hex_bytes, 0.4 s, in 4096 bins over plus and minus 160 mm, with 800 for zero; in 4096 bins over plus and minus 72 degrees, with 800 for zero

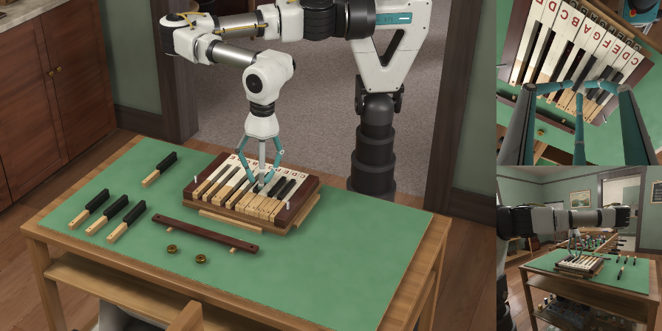R 3 985 1441, -4 100 1, 88 4 -47, 24, tips 0 -20 199, 15 10 199, -15 9 199. Base. Camera 1072, -1 54 84, 100 3 0

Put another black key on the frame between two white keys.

7FC8037F5800800800D718007F580C80F8078097ED800809800800800
